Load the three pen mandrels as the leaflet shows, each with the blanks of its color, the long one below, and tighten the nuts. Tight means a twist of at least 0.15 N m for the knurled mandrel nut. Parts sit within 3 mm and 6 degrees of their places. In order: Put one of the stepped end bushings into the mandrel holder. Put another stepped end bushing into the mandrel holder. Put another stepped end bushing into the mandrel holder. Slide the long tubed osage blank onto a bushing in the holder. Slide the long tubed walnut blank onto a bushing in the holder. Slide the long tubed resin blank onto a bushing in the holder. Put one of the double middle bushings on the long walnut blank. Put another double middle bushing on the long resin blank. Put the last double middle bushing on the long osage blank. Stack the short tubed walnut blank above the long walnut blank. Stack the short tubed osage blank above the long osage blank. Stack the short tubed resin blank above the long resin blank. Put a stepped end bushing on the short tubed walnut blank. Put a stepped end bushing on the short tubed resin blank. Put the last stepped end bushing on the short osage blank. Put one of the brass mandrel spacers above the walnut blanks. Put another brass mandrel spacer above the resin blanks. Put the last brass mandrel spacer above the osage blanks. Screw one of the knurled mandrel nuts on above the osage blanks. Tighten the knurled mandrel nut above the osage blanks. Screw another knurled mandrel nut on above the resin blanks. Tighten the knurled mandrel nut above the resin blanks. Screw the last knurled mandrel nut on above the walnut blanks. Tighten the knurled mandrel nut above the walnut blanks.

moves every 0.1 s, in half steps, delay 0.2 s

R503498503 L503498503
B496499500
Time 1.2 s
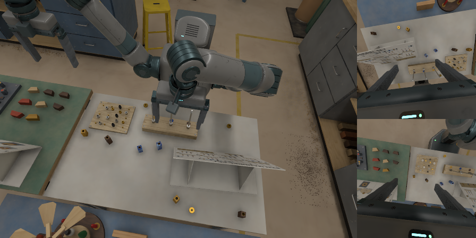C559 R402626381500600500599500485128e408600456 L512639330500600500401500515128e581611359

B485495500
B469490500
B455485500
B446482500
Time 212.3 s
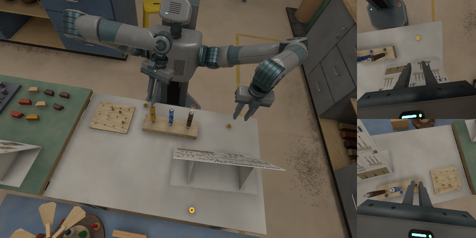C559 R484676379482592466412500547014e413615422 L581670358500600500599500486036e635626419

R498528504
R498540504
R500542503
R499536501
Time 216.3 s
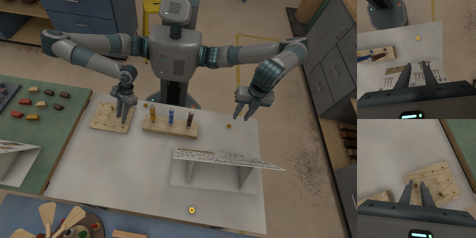C559 R441721380476592470421500562026e378642426 L581670358500600500599500486036e635626419

R500542503
R500530503
R500518503
hold
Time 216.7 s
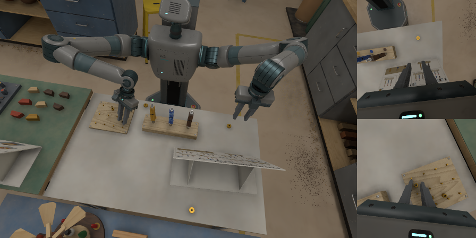C559 R441728380476592470421500562026e378646424 L581670358500600500599500486036e635626419

hold
hold
hold
R499498501500500500474
hold
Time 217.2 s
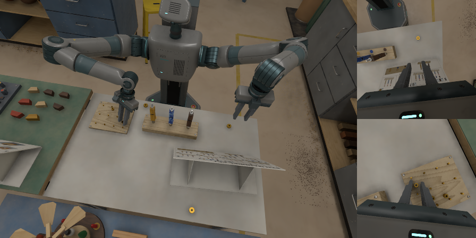C559 R441729380476592470421500562026e378647423 L581670358500600500599500486036e635626419

hold
hold
R501488501
R501472501e504480507
R506442500
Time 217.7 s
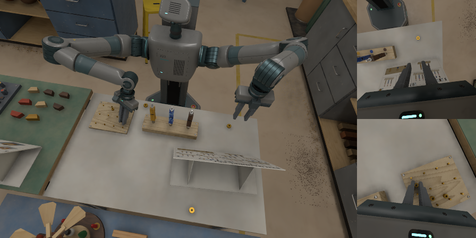C559 R441728380476592470421500562014e378647423 L581670358500600500599500486036e635626419

R513414497500498500500
R532394491500496500500
R554388482500494500500
R577392475499494501500e572434482
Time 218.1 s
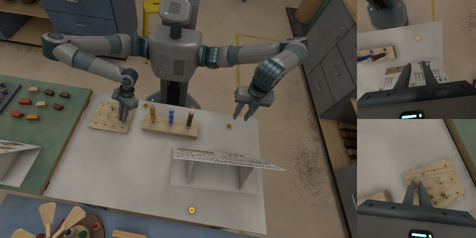C559 R443717379477592470421500561014e380640426 L581670358500600500599500486036e635626419

R594400467499494501500e588434470
R606406465499494501500e598438466
R609410463500494500500e600446465
R611414466499494499500
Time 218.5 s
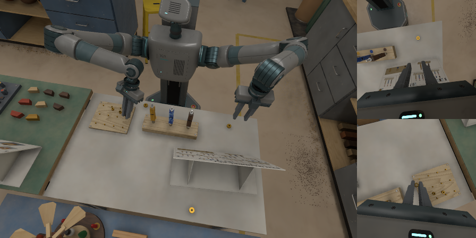C559 R454703375477592469419499559014e392630423 L581670358500600500599500486036e635626419

R611416468499494499500
R616422474499492499500
R622428480
R627438492499492499500
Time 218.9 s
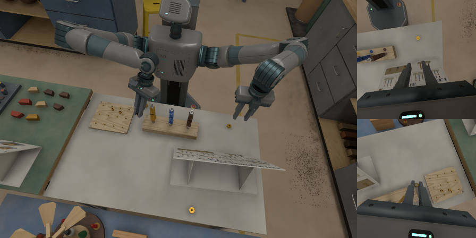C559 R474688369478592468417499556014e409622418 L581670358500600500599500486036e635626419

R632448504
R637460515499492499500
R637472525
R637480534500492500500e625478496
